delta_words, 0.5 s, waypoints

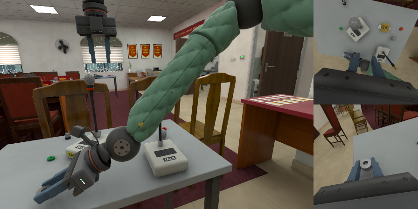R -272 277 294, -87 43 -25, -27 1 96, 31. L -180 -27 505, 0 100 0, 96 0 28, 34. Camera 316, -1 25 97, 100 3 0

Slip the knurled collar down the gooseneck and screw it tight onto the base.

R right 102 up 139 away 70 cw 11 close 12 L right 0
